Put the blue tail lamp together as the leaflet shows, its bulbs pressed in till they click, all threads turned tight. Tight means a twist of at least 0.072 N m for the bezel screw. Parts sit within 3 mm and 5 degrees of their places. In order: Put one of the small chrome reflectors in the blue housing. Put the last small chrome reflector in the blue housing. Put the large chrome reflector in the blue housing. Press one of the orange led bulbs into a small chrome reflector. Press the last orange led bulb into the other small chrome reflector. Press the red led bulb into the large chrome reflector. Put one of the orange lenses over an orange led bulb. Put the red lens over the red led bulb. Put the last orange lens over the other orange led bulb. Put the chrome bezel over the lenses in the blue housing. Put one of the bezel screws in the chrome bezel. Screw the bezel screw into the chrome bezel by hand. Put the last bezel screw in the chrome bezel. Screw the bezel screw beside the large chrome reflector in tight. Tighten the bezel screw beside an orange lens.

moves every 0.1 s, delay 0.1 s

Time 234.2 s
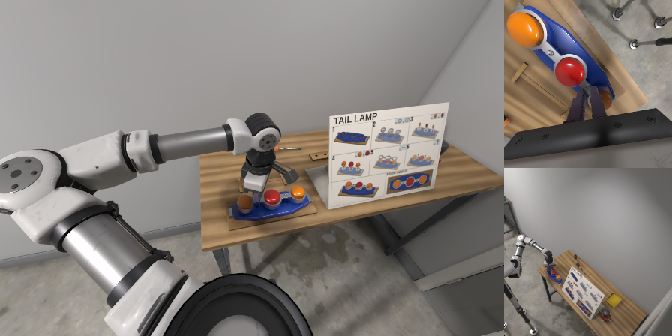C545 R504613331500600500479500402012e421553293

R500500500500443500500e502493498
R500500500501443500500e500499499
R500500500501444500500e498505501
R500500500500444500500
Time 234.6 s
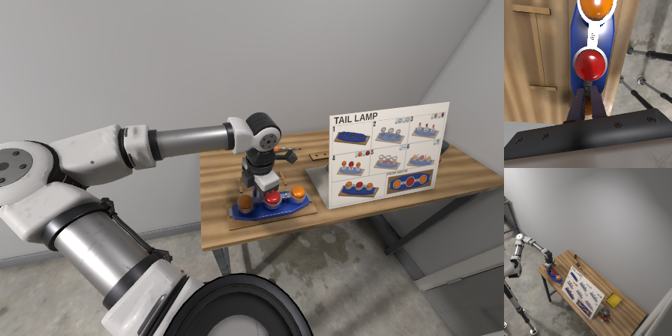C545 R504613331500600500559500419012e423548291

R500500500500443500500e499502500
R500500500501443500500e500500499
R500500500501444500500e498506501
R500500500500443500500e500499500
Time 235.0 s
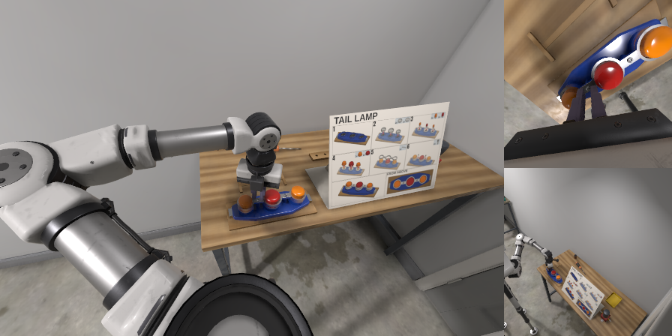C545 R504613331500600500599500489012e423549291

R500500500500443500500e500500500
R500500500501443500500e501499500
R500500500501444500500e501497499
R500500500500447500500e500502501
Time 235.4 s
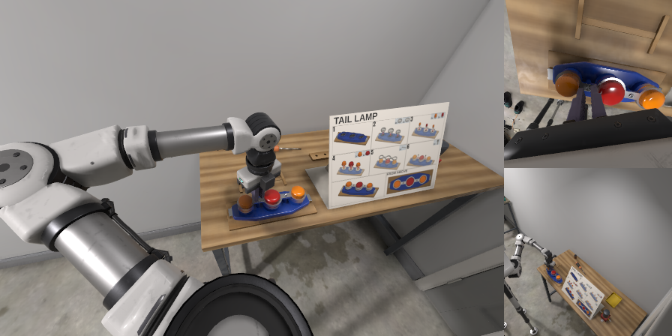C545 R504613331500600500575500566012e422549292

R500501500500466500500
R500503501500487500500
R500506500500497500500
R500508500
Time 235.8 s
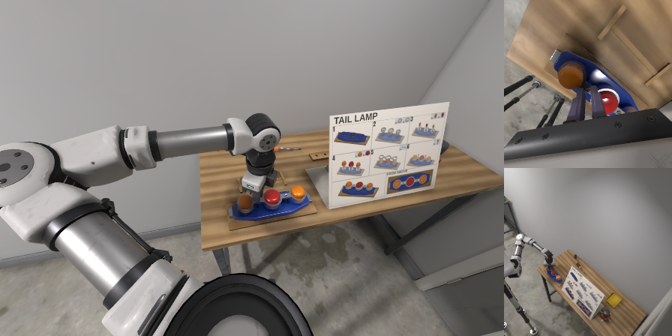C545 R504613331500600500543500590012e422549292

R500508500
R500505500500499500500
hold
hold
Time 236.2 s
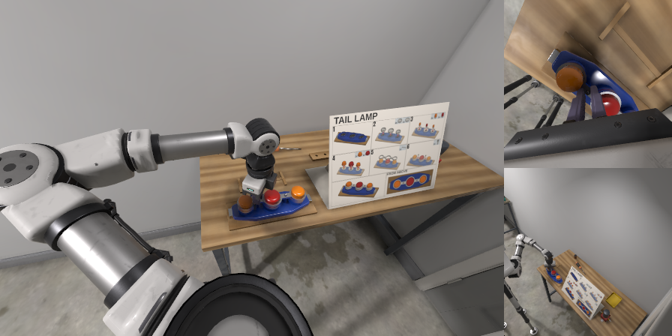C545 R504616331500600500541500591012e422550292

hold
R500500500500500500488
hold
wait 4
R500500500500504500500
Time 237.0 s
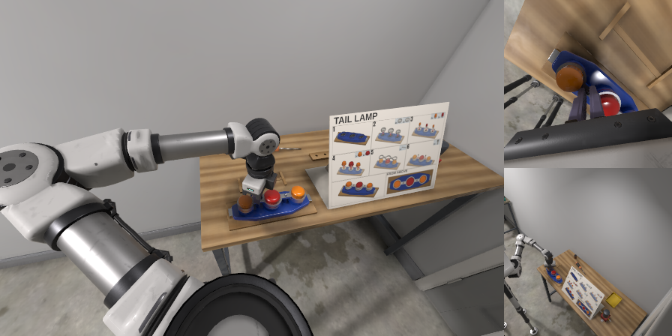C545 R504616331500600500541500591008e422550292

R500500500500523500500e498511503
R500500500500543500500
R500500500500553500500
R500500499499553500500
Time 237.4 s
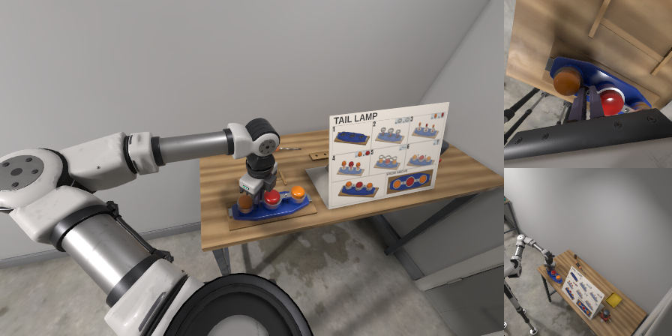C545 R504616331500600500568500574008e421554293

R500500499499541500500e499516505
R500500499500527500500
R500500499500520500500
R500500499500518500500
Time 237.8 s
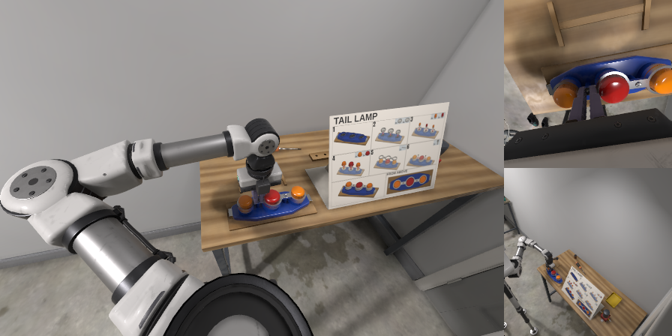C545 R504617331501600500598499522008e421560294

R500500499499518501500
R500500499499521501500
R500500499499533500500
R500500499499544500500
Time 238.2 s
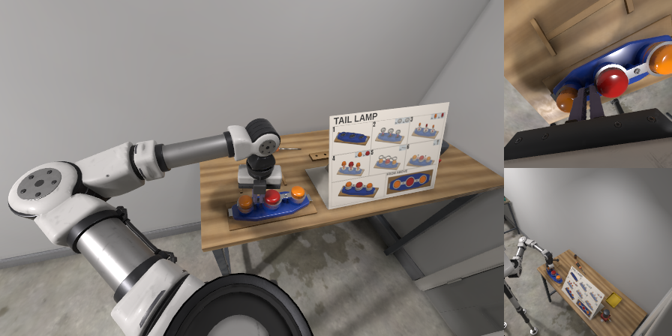C545 R504617331500600500600500498008e421562295

R500500499500539500500e500514503
R500500499500527500500
R500500500500495500500
hold
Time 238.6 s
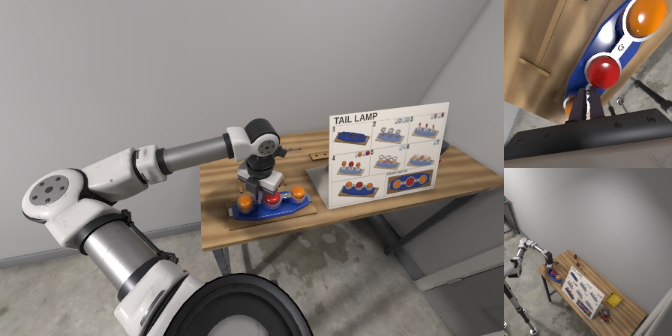C545 R504616331501600501583500444008e420567296

hold
hold
hold
R500500500500523500500
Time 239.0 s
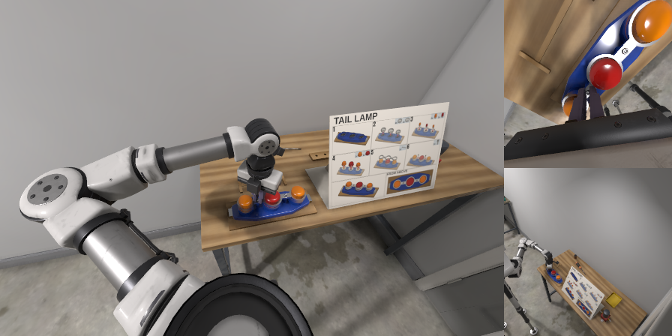C545 R504616331501600501589500455008e420566296

R500500500500545500500
R500500500500554500500
R500500500500555501500
R500500500500555501500
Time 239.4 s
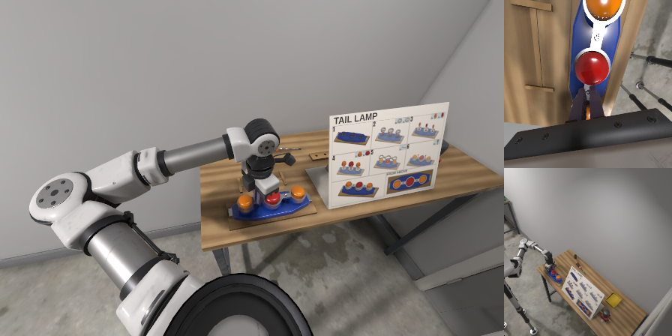C545 R504616331501600501546500411008e420569297

R500500500500555500500e500496499
R500500501500555500500
R500500501500555501500
R500500501500555501500e500500501
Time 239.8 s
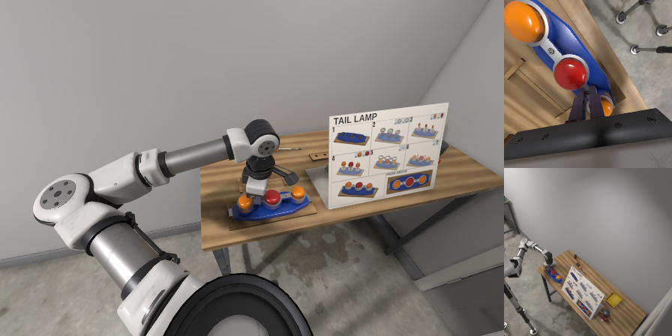C545 R504617331501600500468501405008e420571297

R500500501500555500500e499494498
R500500501500556500500
R500500501500556501500
R500500501500555500500e500494499
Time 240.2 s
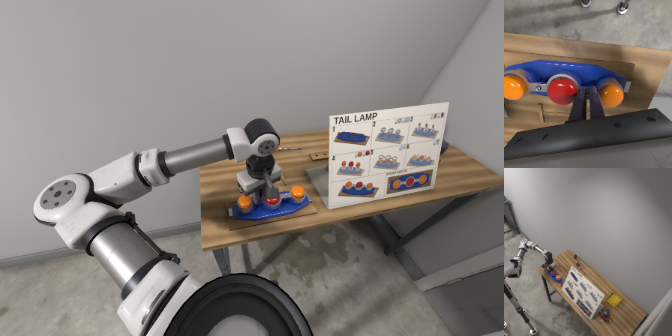C545 R504616331501600500409501458008e420571297

R500500501500555500500
R501500501500556500500
R501500500500556500500
R501500500500555500500
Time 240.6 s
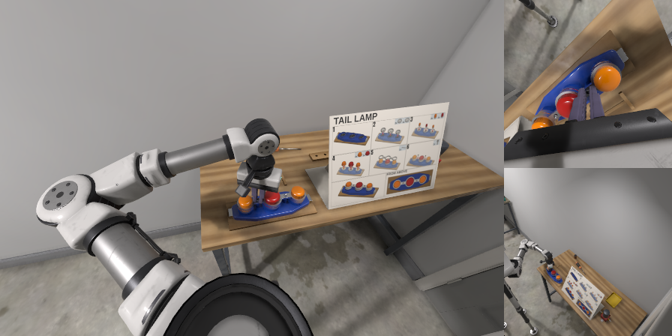C545 R504617331501600500407500537008e421572297

R500500500500552500500
R500500500500533500500
R500501500500513500510
R500501500500502500505
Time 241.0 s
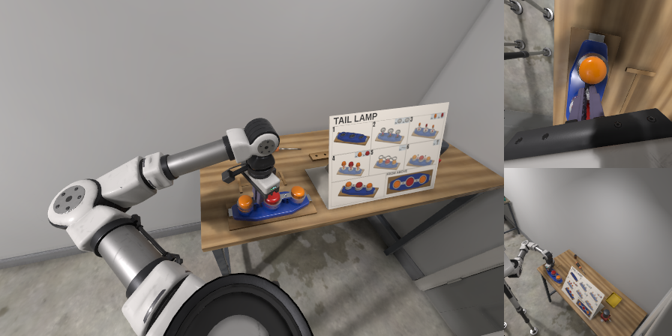C545 R504616331501600500443500582007e421576298

hold
hold
hold
hold
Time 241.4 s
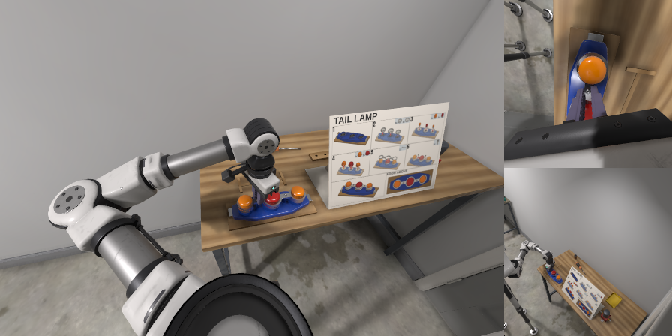C545 R504617331501600500444500583012e421576298

hold
hold
R501491500500497500500
R503484501500491500500
R508486502500476501500
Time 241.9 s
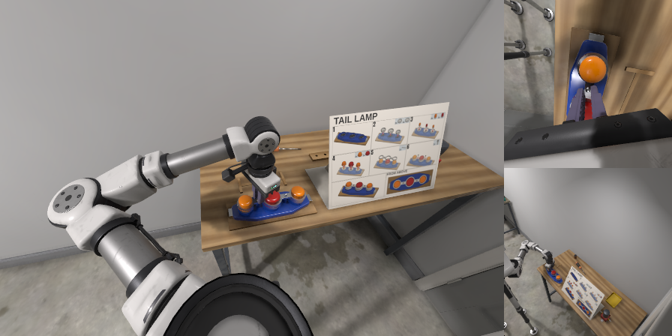C545 R504615331501600500443500582012e421575299

R513494503500461501500
R517498504500453500500
R517500503500450499500
R517500503500449500500
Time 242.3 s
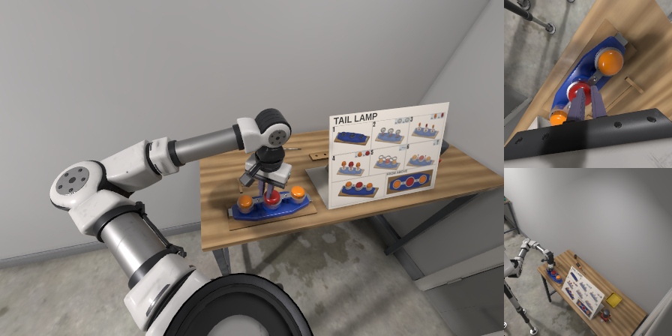C545 R510611332500600500407500536012e425568303

R517500504501449500500
R517500504501449500500
R517500503500449500500
R517500503500449500500e515477508
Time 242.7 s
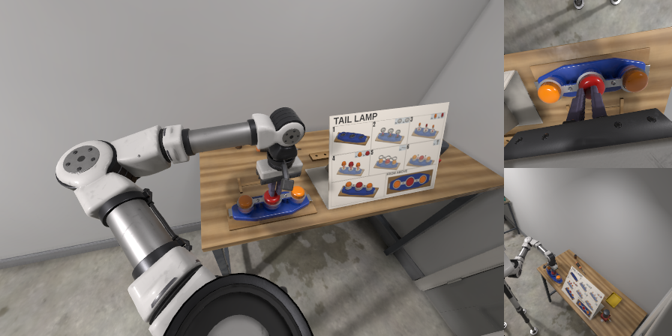C545 R517612334500600500407500463012e430560307

R517500504501451500500
R515502503501457499500
R511506502500465499500
R506510502500478500500
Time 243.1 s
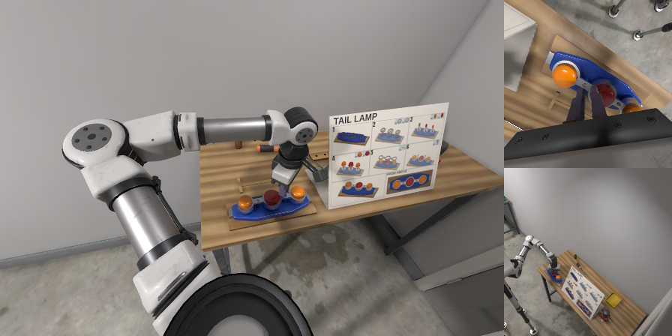C545 R524612335500600500451500413012e437551310

R503512501500491500500
R501509500
hold
hold
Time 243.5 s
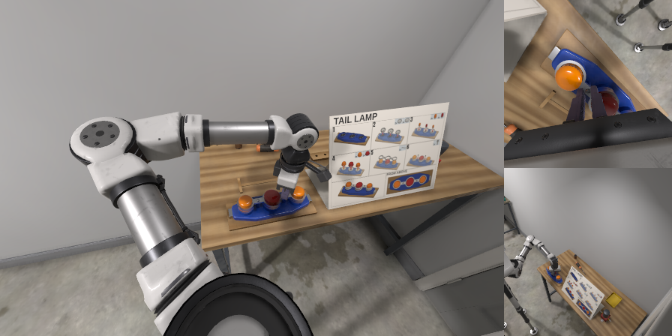C545 R525616335500600499463499407012e438551312

hold
hold
R501500500500500500488
hold
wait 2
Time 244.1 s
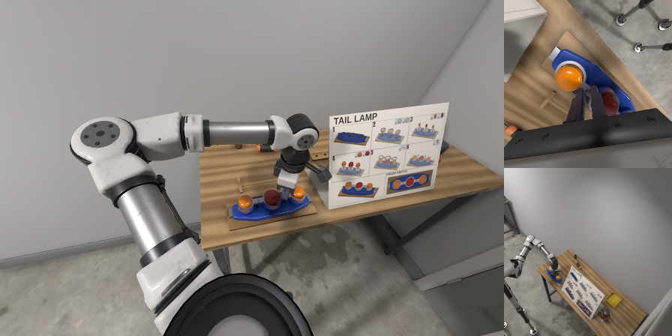C545 R525616335500600500463500407012e438551312

hold
hold
R499500500500504500500
R500500500500524500500
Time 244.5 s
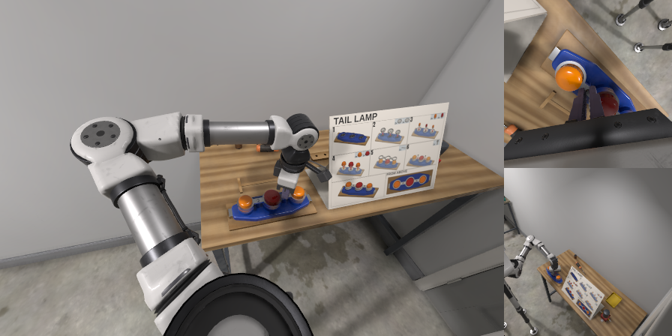C545 R525616335500600499462500407007e439551312

R500500500500546500500
R500500500500557500500
R500500500499559500500
R500500499499560500500
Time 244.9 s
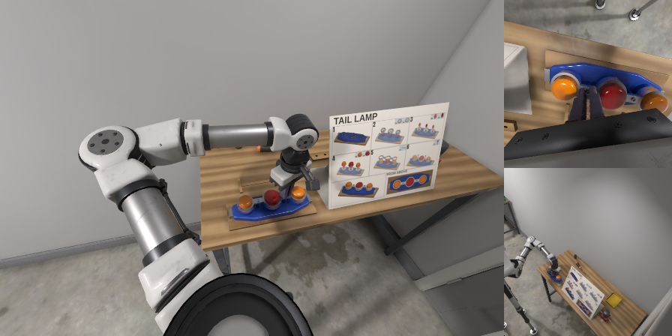C545 R525616335500600500414500449008e438556313

R500500500500560500500
R500500500500560500500
R500500500500560501500
R500500500499560500500
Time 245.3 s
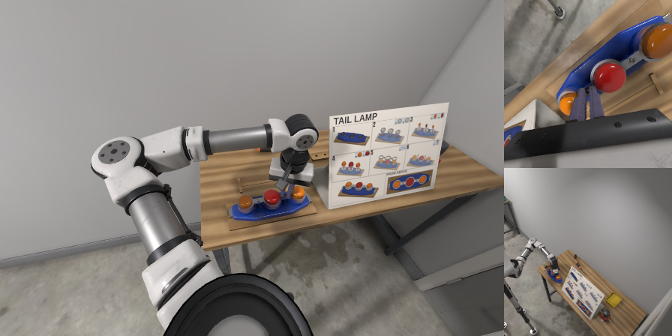C545 R525616335500600500403500524007e437563315

R500500500499556500500
R500500500500535500500
hold
R500500500500503500500
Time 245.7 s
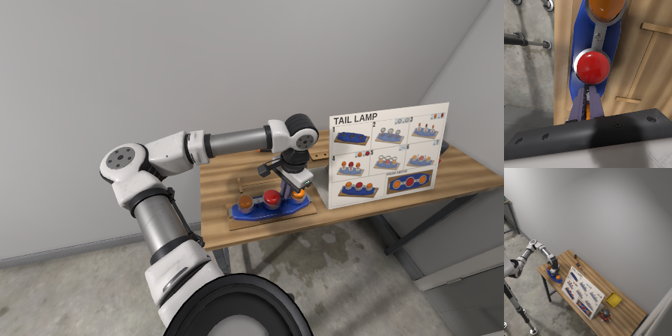C545 R525616335500600500444500583007e438568316

R500500500500501500500
hold
hold
R500500500500505500500
R500500500500510500500
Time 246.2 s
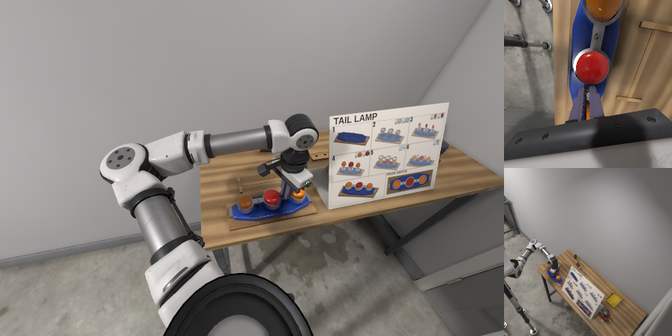C545 R525616335500600500445500584007e438568316

R500500500500511500500
R501500500500511500500
R501500500500510500500
R500500500500509500500
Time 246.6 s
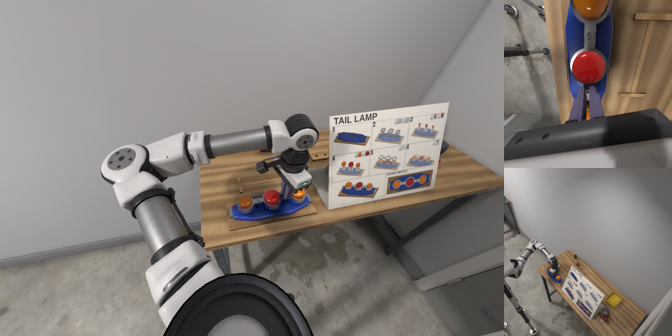C545 R525616335500600500458500591007e438569316

hold
R500500500500502500500
hold
hold
hold
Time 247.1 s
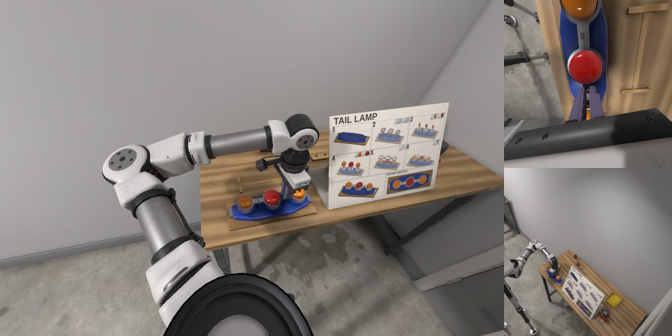C545 R525616335500600500465500594007e438570316

R500500500500500500510
R500500500500500500505
hold
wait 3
R500498500500493500500
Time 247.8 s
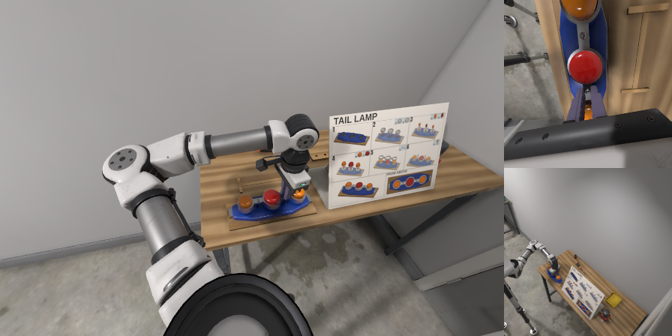C545 R525616335500600500465500594012e438570316

R500494500500481500500
R500491500500472500500
R500492500501468500500
R500495500501464500500
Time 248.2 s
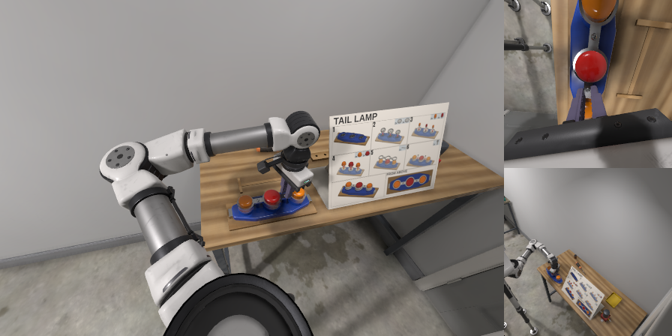C545 R525614335500600500444500583012e438567316

R500498500500457500500
R500500500500451499500
R500500500500449499500
R499500500500450500500
